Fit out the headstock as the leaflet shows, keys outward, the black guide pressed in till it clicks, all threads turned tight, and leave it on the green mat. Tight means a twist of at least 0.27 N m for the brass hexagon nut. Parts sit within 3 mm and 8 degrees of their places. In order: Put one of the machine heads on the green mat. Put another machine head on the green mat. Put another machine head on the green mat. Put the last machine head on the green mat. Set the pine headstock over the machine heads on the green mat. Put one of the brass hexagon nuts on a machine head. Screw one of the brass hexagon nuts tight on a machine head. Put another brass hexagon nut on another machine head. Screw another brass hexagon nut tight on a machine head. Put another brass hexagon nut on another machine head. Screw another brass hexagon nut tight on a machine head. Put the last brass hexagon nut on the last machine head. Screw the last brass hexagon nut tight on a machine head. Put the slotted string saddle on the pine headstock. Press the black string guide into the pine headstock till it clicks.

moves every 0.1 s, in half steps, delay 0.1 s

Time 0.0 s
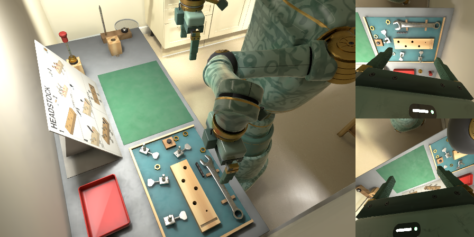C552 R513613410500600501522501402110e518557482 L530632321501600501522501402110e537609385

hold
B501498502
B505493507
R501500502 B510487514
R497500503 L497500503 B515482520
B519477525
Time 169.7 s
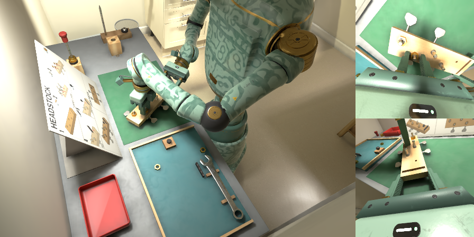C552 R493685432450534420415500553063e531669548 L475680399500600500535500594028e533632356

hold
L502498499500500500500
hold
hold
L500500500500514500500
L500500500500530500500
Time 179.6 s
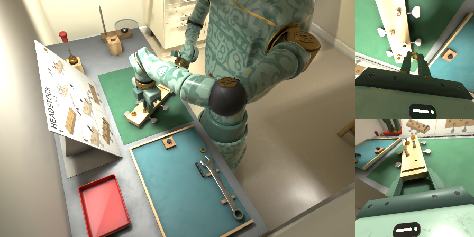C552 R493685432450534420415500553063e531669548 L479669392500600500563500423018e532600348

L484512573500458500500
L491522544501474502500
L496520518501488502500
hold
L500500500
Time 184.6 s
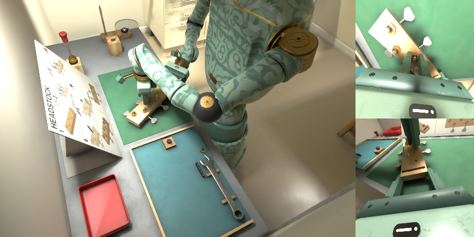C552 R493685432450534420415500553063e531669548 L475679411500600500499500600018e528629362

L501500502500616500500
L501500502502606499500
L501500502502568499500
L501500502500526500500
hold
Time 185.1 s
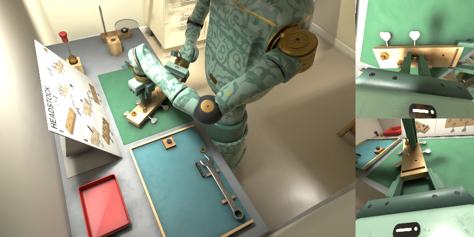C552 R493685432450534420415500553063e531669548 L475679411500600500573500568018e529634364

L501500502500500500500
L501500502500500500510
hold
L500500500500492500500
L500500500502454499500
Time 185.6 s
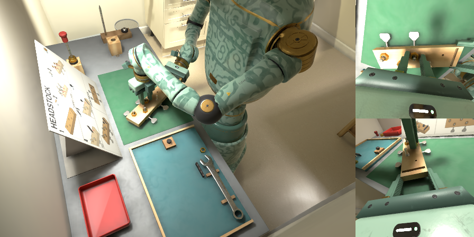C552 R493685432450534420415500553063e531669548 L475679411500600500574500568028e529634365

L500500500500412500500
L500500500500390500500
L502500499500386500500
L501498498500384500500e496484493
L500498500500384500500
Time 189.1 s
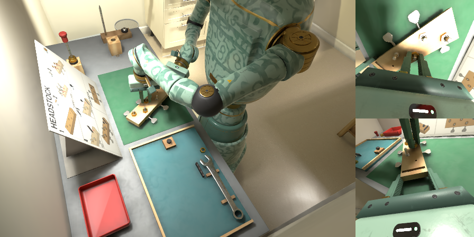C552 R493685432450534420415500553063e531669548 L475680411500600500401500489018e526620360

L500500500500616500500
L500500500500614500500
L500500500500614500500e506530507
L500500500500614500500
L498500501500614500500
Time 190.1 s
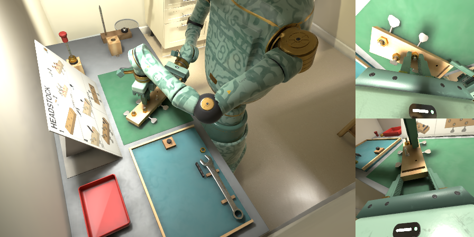C552 R493685432450534420415500553063e531669548 L475680411501600500541499591018e529632363

L499500502501568502500
hold
L499500502500504500500
hold
L500500500
hold
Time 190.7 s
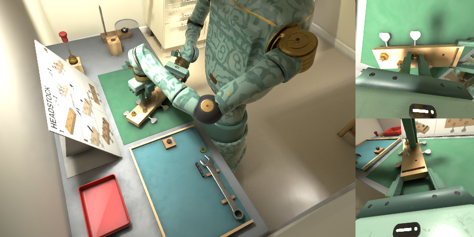C552 R493685432450534420415500553063e531669548 L475680411500600500574500568018e529634364

hold
hold
L500500500500500500500
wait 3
L500500500500500500510
hold
hold
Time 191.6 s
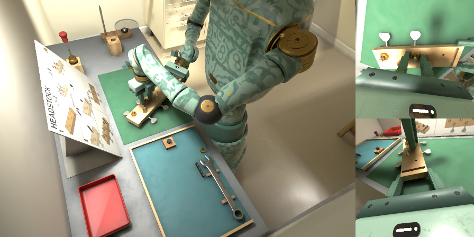C552 R493685432450534420415500553063e531669548 L475680411500600501574499568028e529634364

L501498502500470500500
L501498502498426501500
L500498500498396501500
L500500500500386500500
L500500500500384500500
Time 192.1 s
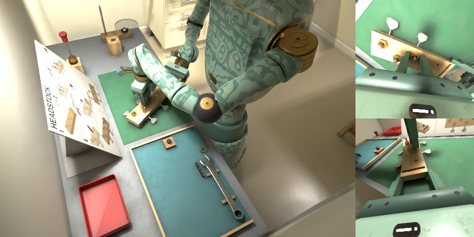C552 R493685432450534420415500553063e531669548 L475680411500600500527500596028e529632363

L502498499500386500500
L502498499500388500500
L500498500500386500500e497484495
L500500500500386500500
L500498500500386500500
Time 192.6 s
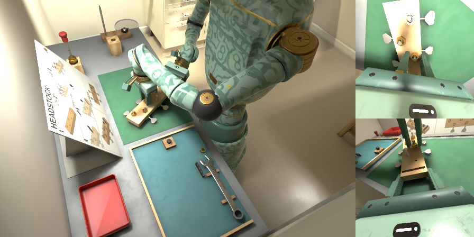C552 R493685432450534420415500553063e531669548 L475680411500600501430500571028e527626361

L502498499498386501500
L502498499498388501500
L502500499500386500500
L500500500500386500500
L501498502500386500500
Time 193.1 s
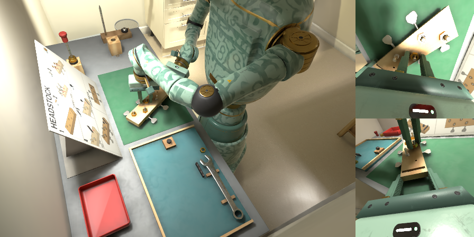C552 R493685432450534420415500553063e531669548 L475680411500600500403500475028e526620360

L501498502500384500500
L500498500500386500500
L502498499500388500500
L502500499500386500500
L500498500500386500500
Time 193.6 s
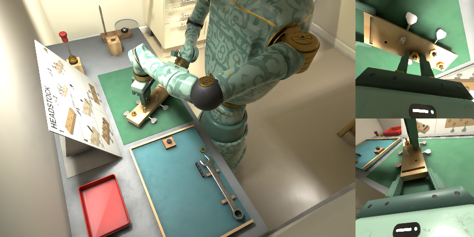C552 R493685432450534420415500553063e531669548 L475680411500600500473500404028e525613360

L500498500500414500500e500488500
L500498500500458500472
hold
L502500499
hold
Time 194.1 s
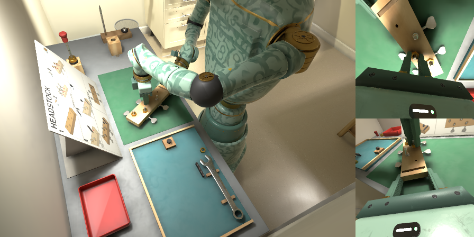C552 R493685432450534420415500553063e531669548 L475679411500600500522500403018e524610360

hold
L502500499500530500500
L502500499500574500500
L502500499500604500500
L502500499500614500500
L502500499500616500500
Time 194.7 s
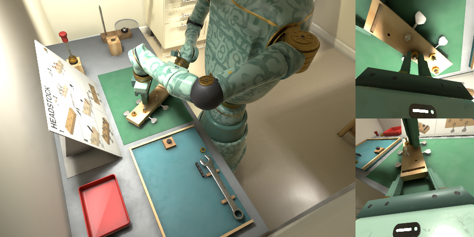C552 R493685432450534420415500553063e531669548 L475679411500600500478500403018e525613360

L500500500500614500500
L500500500499614498500
L500500500500614500500
L500500500500614500500
L499500498500614500500
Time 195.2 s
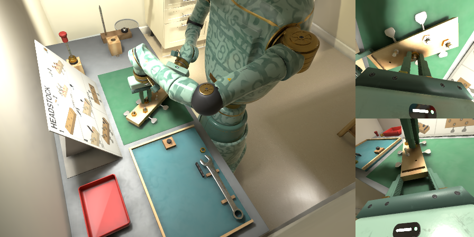C552 R493685432450534420415500553063e531669548 L475680411500600500408501461018e526619360

L500500500500612500500
L500500500500614500500
L500500500500614500500
L500500500500616500500
L500500500500614500500
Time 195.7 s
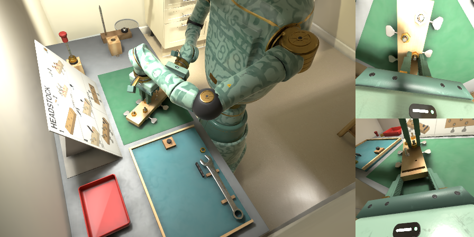C552 R493685432450534420415500553063e531669548 L475680411500600500427500568018e527625361

L498500501502614499500
L498500501502614499500
L498500501500616500500
L498500501500616500500e507528511
L498500501502614499500
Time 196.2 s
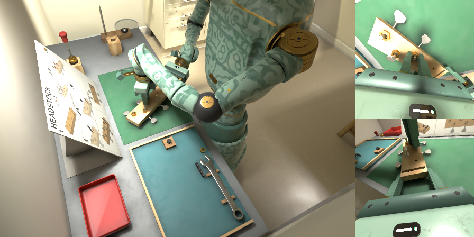C552 R493685432450534420415500553063e531669548 L475680411501600500523500597018e528630363

L499500502502586501500
L499500502501540502500
hold
L499500502500500500500
L500500500500500500500
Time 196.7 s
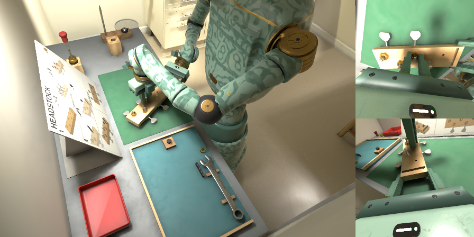C552 R493685432450534420415500553063e531669548 L475680411500600500574500568018e529634364

hold
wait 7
L500500500500500500510
hold
hold
hold
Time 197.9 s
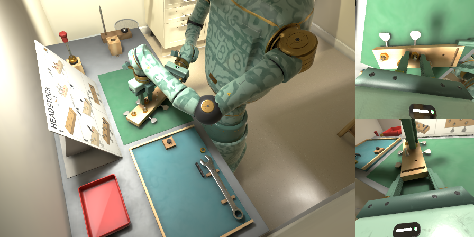C552 R493685432450534420415500553063e531669548 L475680411500600500574500568029e529634364

L502498499500486500500
L501498502500444500500
L499500502500406500500
L501500502500388500500
L502500499500386500500
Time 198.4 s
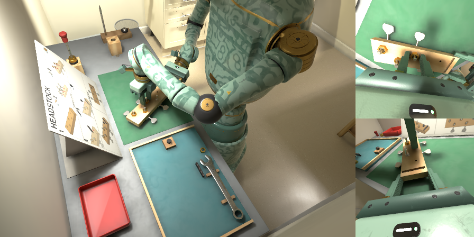C552 R493685432450534420415500553063e531669548 L475680411500600500545499590028e529632363

L502498499500384500500
L500498500500386500500
L500500500498386501500e497484497
L500500500498384501500
L500498500500386500500
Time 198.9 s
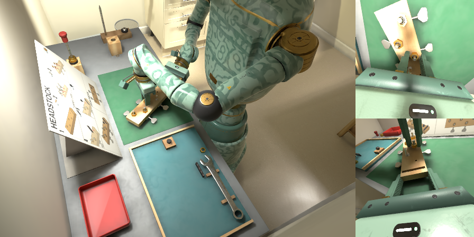C552 R493685432450534420415500553063e531669548 L475680411500600501454499589028e528626361

L500498500500384500500
L502498499500386500500
L502498499500388500500
L502498499500384500500
L500500500500384500500
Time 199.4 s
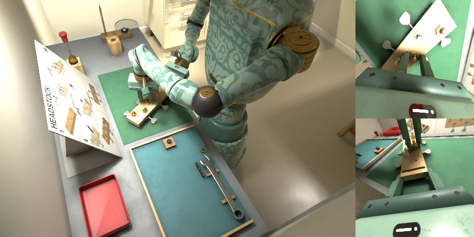C552 R493685432450534420415500553063e531669548 L475680411500600500400500494028e526620360

L500500500500386500500
L500498500500388500500
L500498500500386500500
L500498500500386500500
L502498499500386500500
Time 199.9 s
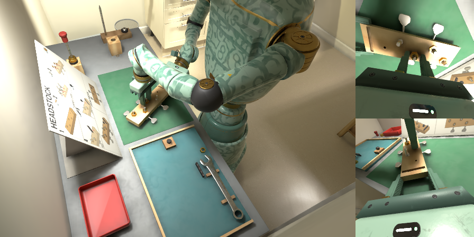C552 R493685432450534420415500553063e531669548 L475680411500600500447500415028e525614360

L502498499500400500500
L502500499500442500500
L500500500500480500472
hold
hold
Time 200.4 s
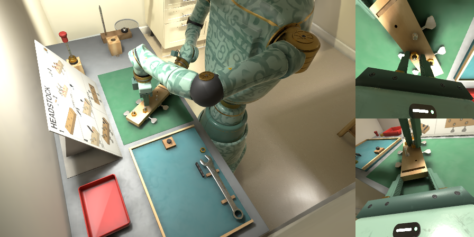C552 R493685432450534420415500553063e531669548 L475680411500600500522500403019e524609360

hold
L500498500500514500500
L500498500500556500500
L500498500500596500500
L500498500500612500500
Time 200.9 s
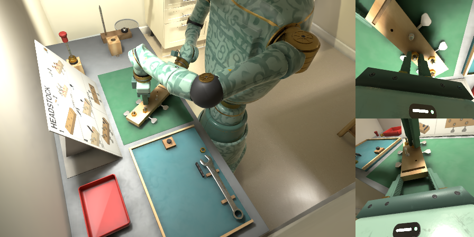C552 R493685432450534420415500553063e531669548 L475680411500600500505500400018e524610360

L500498500500614500500
L500498500500612500500
L500498500500614500500
L500498500500614500500
L500498500500614500500
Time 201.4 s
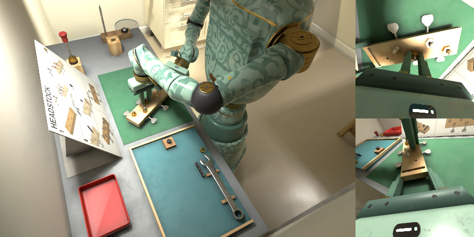C552 R493685432450534420415500553063e531669548 L475680411500600500411500454018e526617360

L500498500500614500500
L500498500500614500500e505530505
L500498500500614500500
L500498500500614500500
L500498500500614500500
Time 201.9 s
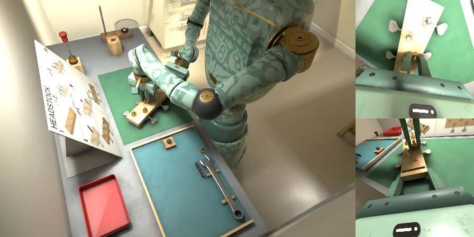C552 R493685432450534420415500553063e531669548 L475680411500600501415500553018e527624361

L500498500500614500500
L500498500500614500500
L500498500500614500500
L500498500500616500500
L500498500500616500500
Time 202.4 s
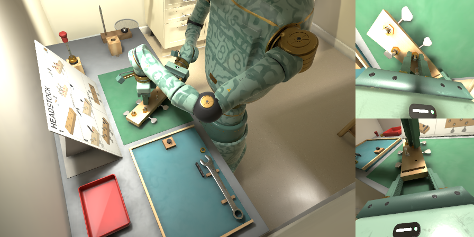C552 R493685432450534420415500553063e531669548 L475680411501600500504500600018e528629362

L501498502500614500500
L501498502500600500500
L501498502500560500500
hold
hold
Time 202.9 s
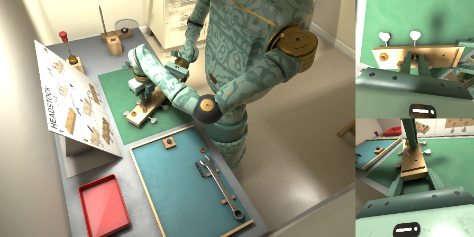C552 R493685432450534420415500553063e531669548 L475680411500600500574500568018e529634364

L501498502500500500510
L499498502500492500500
L500498500500452500500
L502500499500410500500e498492494
L502500499501390502500
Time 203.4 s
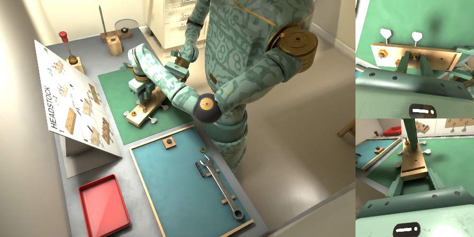C552 R493685432450534420415500553063e531669548 L475680411500600500556500583028e529633364

L500500500501388502500
L500498500500386500500
L502498499500384500500
L502498499500386500500
L500500500500386500500
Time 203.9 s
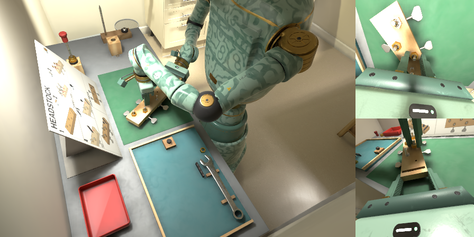C552 R493685432450534420415500553063e531669548 L475680411500600500467499594028e528628362

L500500500500386500500
L500498500500386500500
L502498499500386500500
L502498499500386500500
L500498500500384500500
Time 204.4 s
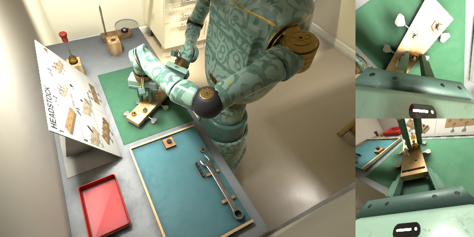C552 R493685432450534420415500553063e531669548 L475680411500600500400500508028e527622360

L500498500500386500500e496484499
L500498500500388500500
L502500499500386500500
L500498500500386500500
L502500499500386500500
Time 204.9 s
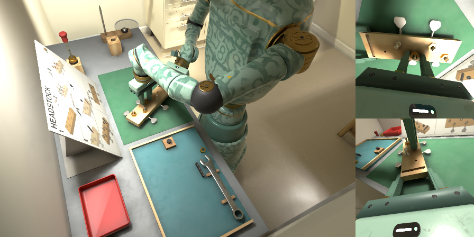C552 R493685432450534420415500553063e531669548 L475680411500600500443500418028e525616360

L502498499500386500500
L500498500500392500500
L500498500500432500500
L500500500502476499472
hold
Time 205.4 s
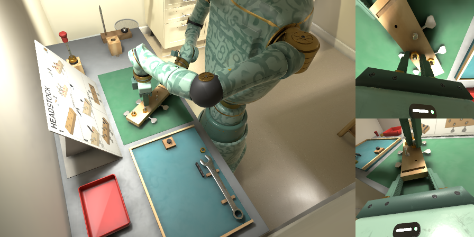C552 R493685432450534420415500553063e531669548 L475680411500600500522500402028e524610360

L502500499500500500500
hold
L502500499500508500500
L500500500500548500500
L500500500500588500500
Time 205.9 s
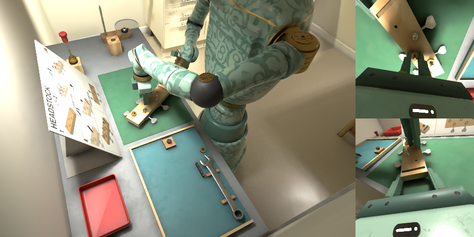C552 R493685432450534420415500553063e531669548 L475680411500600501516500401018e524610360

L500500500500608500500
L502500499500614500500
L502500499500616500500
L500500500500616500500
L500500500500616500500
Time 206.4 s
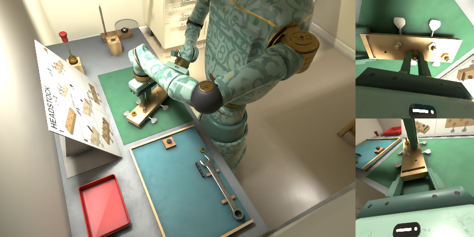C552 R493685432450534420415500553063e531669548 L475680411500600500433500425018e525616360

L500500500500614500500
L500500500500614500500
L500500500500614500500
L500500500500614500500
L500500500500614500500
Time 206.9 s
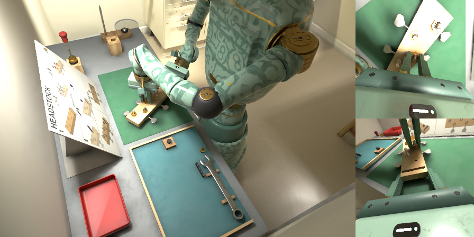C552 R493685432450534420415500553063e531669548 L475680411500600500402500521018e527622360

L500500500500616500500
L500500500500614500500
L498500501500612500500
L498500501500614500500
L498500501500616500500e507528511
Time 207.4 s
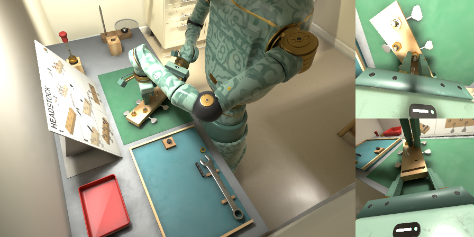C552 R493685432450534420415500553063e531669548 L475680411500600500468500595018e528628362

L498500501502616499500
L499500502502612499500
L499500502501608502500
L499500502501570502500
hold
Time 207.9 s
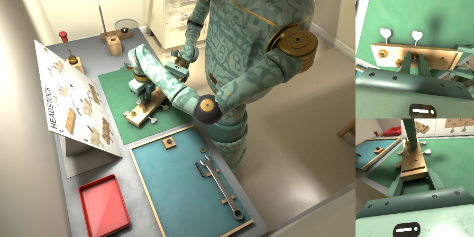C552 R493685432450534420415500553063e531669548 L475680411500600500570500571018e529634364

hold
hold
L500500500500500500500
hold
hold
hold
L500500500500500500500
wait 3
L500500500500500500510
hold
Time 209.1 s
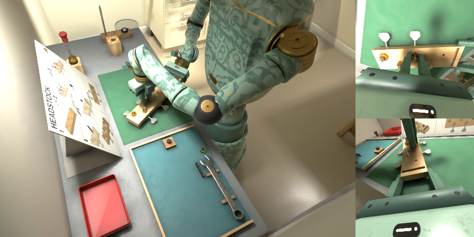C552 R493685432450534420415500553063e531669548 L475680411500600501574499567018e529634364

hold
hold
L502498501500488500500
L501498502500448500500
L499498502498408501500
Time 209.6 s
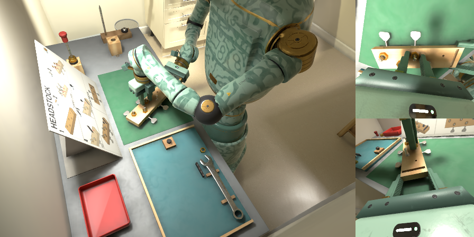C552 R493685432450534420415500553063e531669548 L475680411500600501572499570028e529634364

L500498500498390501500
L500498500500386500500
L502500499500386500500
L502500499500386500500
L502500499500386500500
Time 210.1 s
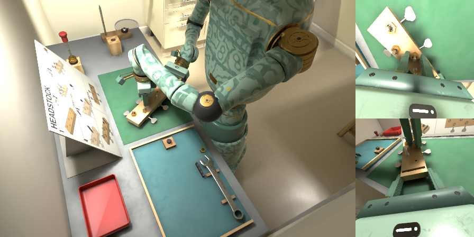C552 R493685432450534420415500553063e531669548 L475680411500600500475500597028e528628362

L500498500500386500500e497484497
L500498500500384500500
L500498500500384500500
L502500499500386500500
L500498500500386500500
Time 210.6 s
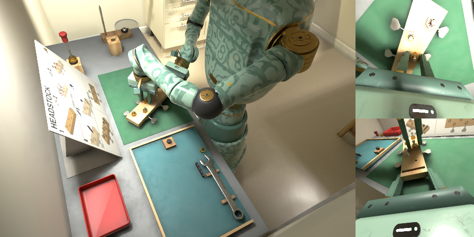C552 R493685432450534420415500553063e531669548 L475680411500600501403500526028e527623361

L501498502500388500500
L501498502500386500500
L502500499500388500500
L502500499500386500500
L500498500500386500500
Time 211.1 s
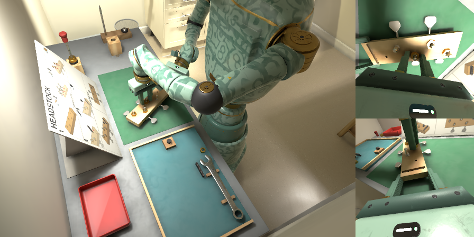C552 R493685432450534420415500553063e531669548 L475680411500600501429500430028e526617360

L500498500500386500500
L500498500500386500500
L502498499500396500500
L502498499500436500500
L500500500500478500472
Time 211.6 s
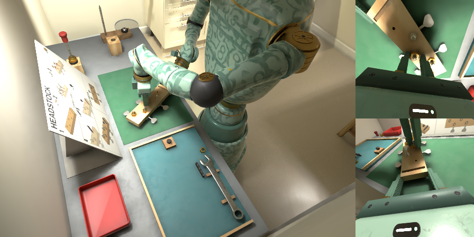C552 R493685432450534420415500553063e531669548 L475680411500600500519500402028e524610360

hold
hold
hold
L500498500500512500500
L500500500500552500500
L500500500502592499500
